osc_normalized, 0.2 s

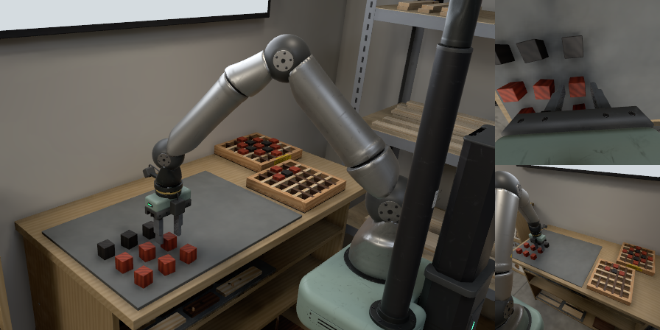R 505 240 847, 0 0 -100, 1 -100 0, 49. Camera -338 930 1530, 60 -69 -40, -74 -67 6

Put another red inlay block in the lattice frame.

[0.000, 0.000, 0.000, 0.000, 0.000, 0.000, 0.84]
